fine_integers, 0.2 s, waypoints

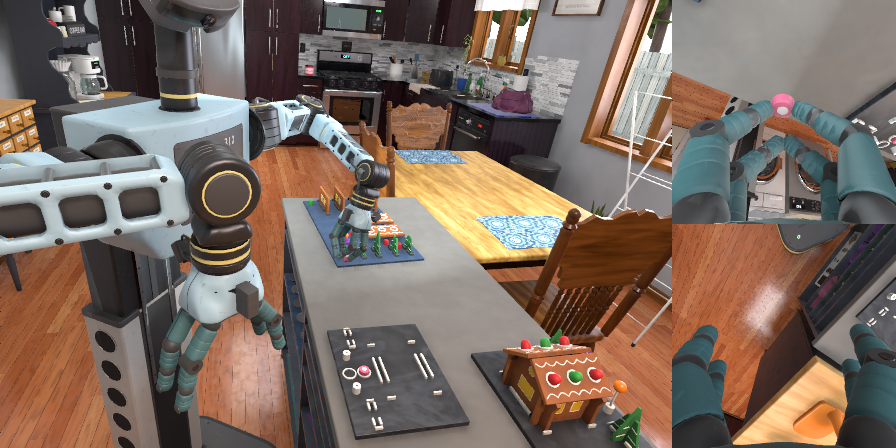R 331 -290 290, 0 0 -100, 36 93 0, 112, tips 19 -66 131, 19 66 131, -19 66 131, -19 -66 131. L 283 300 117, -16 -29 -94, 88 -47 -1, 14, tips 19 14 130, 19 -16 131, -19 -6 130, -19 6 130. Base. Camera 557 -601 653, -29 86 -43, 93 35 8
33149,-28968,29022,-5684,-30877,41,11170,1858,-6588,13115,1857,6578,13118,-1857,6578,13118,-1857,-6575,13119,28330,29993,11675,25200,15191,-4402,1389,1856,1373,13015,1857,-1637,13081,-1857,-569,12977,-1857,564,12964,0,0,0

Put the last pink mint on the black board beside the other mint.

33152,-28981,29011,-5683,-30871,36,11170,1858,-6583,13117,1857,6567,13123,-1857,6567,13123,-1857,-6567,13123,30971,22927,11124,25062,15153,-4406,38,1856,568,12724,1857,-209,12546,-1857,549,12444,-1857,-556,12435,-8,2,0
